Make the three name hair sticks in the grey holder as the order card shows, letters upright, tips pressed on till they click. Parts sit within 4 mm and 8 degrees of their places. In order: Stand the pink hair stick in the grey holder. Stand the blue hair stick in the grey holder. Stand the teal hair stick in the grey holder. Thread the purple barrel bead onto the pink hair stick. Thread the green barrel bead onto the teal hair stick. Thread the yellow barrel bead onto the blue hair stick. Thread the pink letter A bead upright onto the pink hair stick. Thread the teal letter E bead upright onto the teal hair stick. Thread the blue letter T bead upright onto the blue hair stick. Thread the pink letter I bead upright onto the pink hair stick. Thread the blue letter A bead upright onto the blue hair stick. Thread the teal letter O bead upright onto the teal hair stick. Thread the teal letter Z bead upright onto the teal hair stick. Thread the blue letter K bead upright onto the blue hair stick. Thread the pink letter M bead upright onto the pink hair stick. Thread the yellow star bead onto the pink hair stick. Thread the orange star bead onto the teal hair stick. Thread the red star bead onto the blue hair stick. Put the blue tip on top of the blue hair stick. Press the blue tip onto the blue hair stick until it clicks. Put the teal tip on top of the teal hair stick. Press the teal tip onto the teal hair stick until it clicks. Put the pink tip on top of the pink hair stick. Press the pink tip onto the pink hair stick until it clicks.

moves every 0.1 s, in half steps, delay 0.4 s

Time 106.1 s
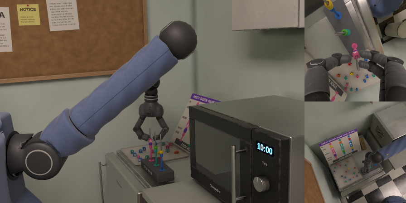C510 R493611639495600502402494517017t500479659i515519660m485519660e517502531

R529498586500440498500e463470592
R532520587500432498500e493506598
R530534579502426498500e501518594
R528538572502426498500e501522588
R523538567502426498500e502526584
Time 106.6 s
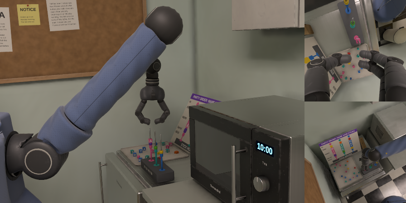C510 R496596649495600501400495495017t500479659i515519660m485519660e507491535

R521542565502426498500e508534580
R520548563502426498500e505536579
R522554561502426498500e507540578
R521560559502426500500e505542579
R521566557500428500500e495536577
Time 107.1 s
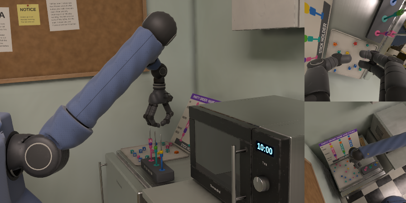C510 R504606670496600497426495433017t500479659i515519660m485519660e504493560

R516568546500438500500e495538569
R511564532502450500500e511548551
R508556517502466500500e520546532
R503544505502480500500
R498526500502490500500
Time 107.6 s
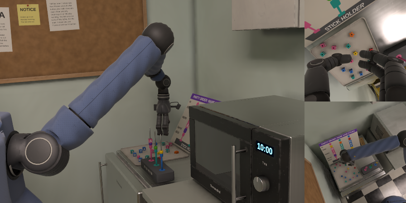C510 R510622687498600494485494401017t500479659i515519660m485519660e503501582

R498514498
R498506498
hold
hold
hold
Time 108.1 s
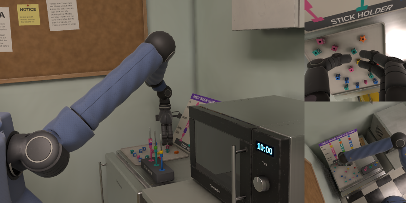C510 R511635691499600494508494401017t500479659i515519660m485519660e504508590

R498510498500490500500
R496524499500482500500
R496530501500486500500
R496528501
R497524497
R497518497
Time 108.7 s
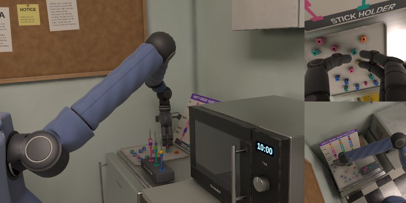C510 R511637691500600494511494401017t500479659i515519660m485519660e505509591

hold
R498500498
Rt500505500i500496500m500496500
Ri500495500m500495500
Rt500505500i500495500m500495500
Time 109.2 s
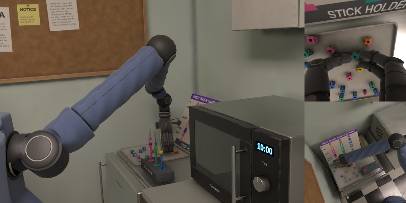C510 R511645691500600494517494402017t500479659i515519660m485519660e505512593

Rt500501500i500498500m500495500
Rt500499500i500500499m500495500
Rm500495500
Rt500499499m500495499
Rt500502498i500498499m500500499
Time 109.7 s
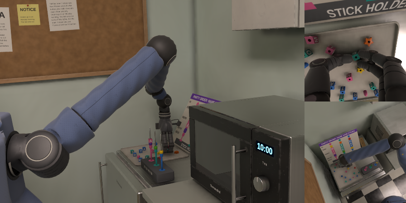C510 R511645691500600494517494402010t500483659i515516661m485515660e506512593

Rt500503498i500497499m500500499
R498492498t500503499
R498490498
R498486498
R500482498i500497499
